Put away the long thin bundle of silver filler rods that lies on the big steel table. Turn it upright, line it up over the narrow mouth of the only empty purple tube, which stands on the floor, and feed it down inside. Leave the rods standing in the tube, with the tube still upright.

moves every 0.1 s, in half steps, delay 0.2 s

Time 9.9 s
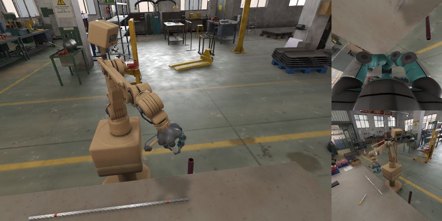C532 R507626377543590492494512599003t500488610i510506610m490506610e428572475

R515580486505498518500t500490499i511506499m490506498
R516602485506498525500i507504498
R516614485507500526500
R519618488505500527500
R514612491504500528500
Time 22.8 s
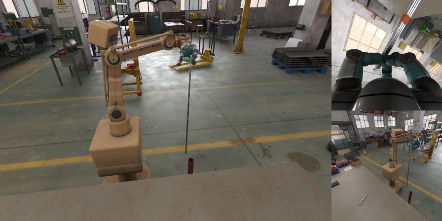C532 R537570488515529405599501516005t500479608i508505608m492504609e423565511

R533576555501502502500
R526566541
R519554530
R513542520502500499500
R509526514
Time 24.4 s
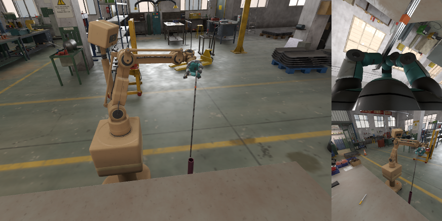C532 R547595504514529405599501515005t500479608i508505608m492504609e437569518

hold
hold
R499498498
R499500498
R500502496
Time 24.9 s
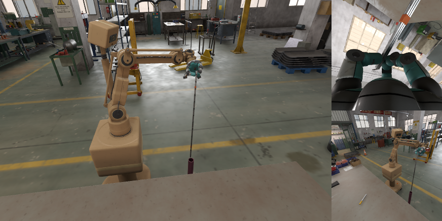C532 R547595503514529405599501515005t500479608i508505608m492504609e437569518

R500502496
R498504494
R498504494
R497506492
R499506491
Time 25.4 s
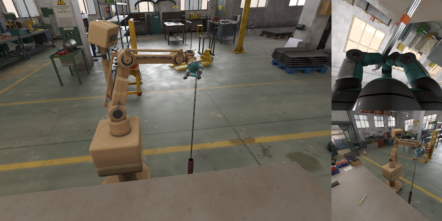C532 R547596502514529405599500515005t500479608i508505608m492504609e437569517

R500506493
R500508496
R498508497
R498510497
R499514498
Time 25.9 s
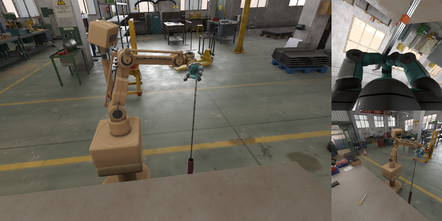C532 R547599500514529405599501515005t500479608i508505608m492504609e437569517

R500516500
R498518501
R498518501
R500512500
R500508500
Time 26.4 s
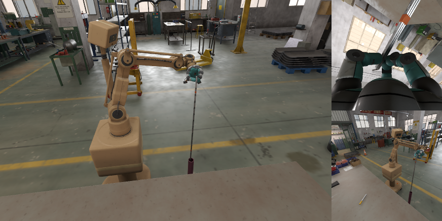C532 R547603500514529405599501515005t500479608i508505608m492504609e437569517

hold
hold
hold
R498506501
R498518501
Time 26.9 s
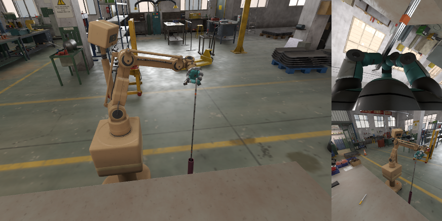C532 R547605500514529405599500515005t500479608i508505608m492504609e438569517

R499536503
R500554504
R498576508498500501500
R499594513
R499600513498500501500
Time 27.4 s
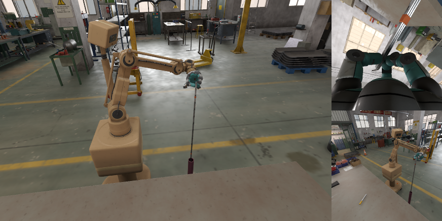C532 R547615501514529405599501515005t500479608i508505608m492504609e442571519

R499600510
R499600506500502500500
R499600503
R501600502
R498600501
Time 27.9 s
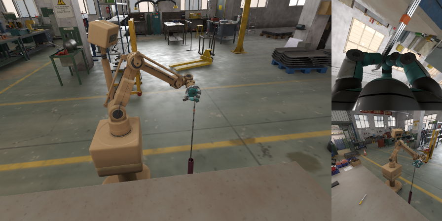C532 R547643503514527405599501514005t500479608i508505608m492504609e454578524

R498600501
R500600500
R500600500
R500600500
R498600501
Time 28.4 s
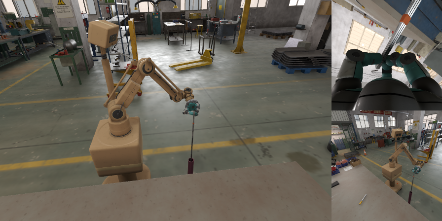C532 R547671503514527405599501514005t500479608i508505608m492504609e470591530

R498600501
R500600500
R500600500
R500600500
R499600503
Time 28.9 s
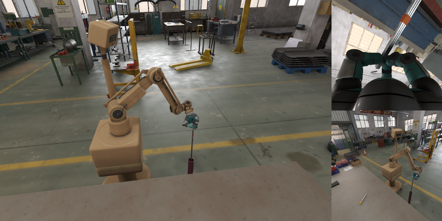C532 R547700503514527405599501514005t500479608i508505608m492504609e484611535

R498596501
R500588500
R500576500
R498564501
R498550501
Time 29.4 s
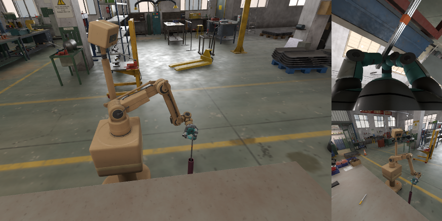C532 R547726503513527405599501514005t500479608i508505608m492504609e492633538

R500538500
R500526500
R500514500
hold
R500506500
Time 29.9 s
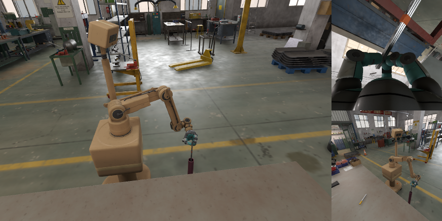C532 R547737503513527405599501514005t500479608i508504608m492504609e494642538

hold
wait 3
R502502499t500506496i492495490m508495490
R502500499t500502499i498499498m502499498
R502498499t500499500i501500500m500500501
hold
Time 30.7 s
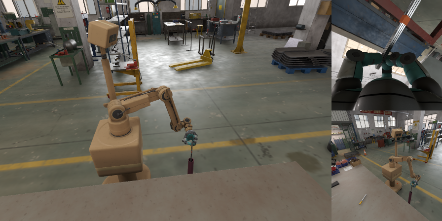C532 R547737503513527405599501514006t500478608i508505609m492505609e494642538

Rt500499500m500500499
Rt500499499i501500500m500500499
R497496499t500496499i502501501m498501500
R498492501t500491500i508505500m492505501
R499482503t500486502i514508501m486508500
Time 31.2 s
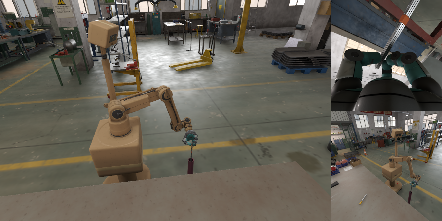C532 R547737503513527405599501514010t500476608i510506609m490506610e494641538

R499472503t500487505i517510502m484509499
R498458508t500490507i516509501m483510501
R498444515t500493506i512507501m488507501
R494434525t500497503i507504500
R494430535
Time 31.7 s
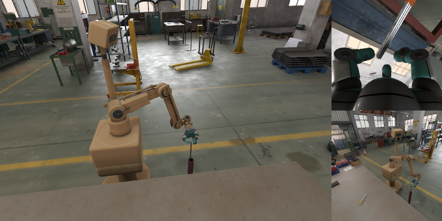C532 R546728505513528405599501514048t500460614i527516610m473516610e491633539

R494432546t500502499
R492436555t500503498
R491444558t500503497
R490452556t500503497
R494464546t500503497
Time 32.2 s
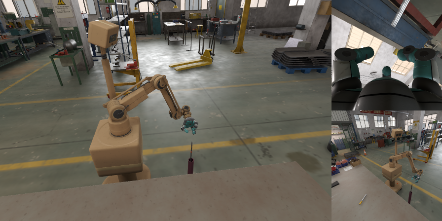C532 R544710518513528405599501514052t500461614i530518611m469518611e484618544

R495476534
R497488518
hold
hold
hold
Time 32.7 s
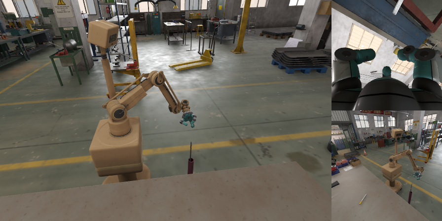C532 R543705526513527405599501514050t500464611i531518611m469518611e480615547

hold
hold
hold
hold
hold
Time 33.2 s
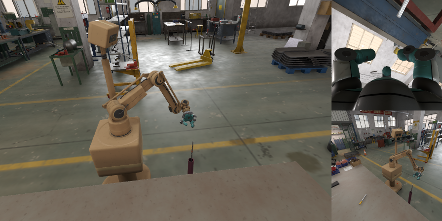C532 R543705526513527405599501514050t500464611i531518611m469518611e481615547

hold
hold
hold
hold
hold
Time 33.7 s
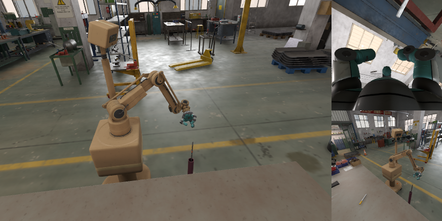C532 R543705526513527405599501514050t500464611i531518611m469518611e481615547

hold
hold
hold
hold
hold
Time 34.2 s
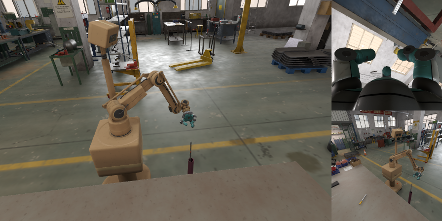C532 R543705526513527405599501514050t500464611i531518611m469518611e481615547

hold
hold
hold
hold
hold
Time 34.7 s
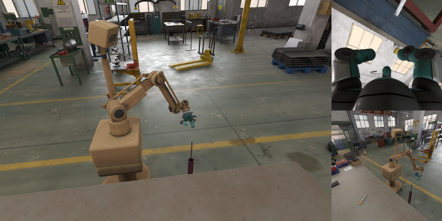C532 R543705526513527405599501514050t500464611i531518611m469518611e481615547

hold
hold
hold
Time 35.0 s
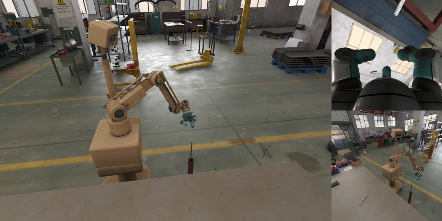C532 R543705526513527405599501514050t500464611i531518611m469518611e481615547

hold
hold
hold
hold
hold
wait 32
done
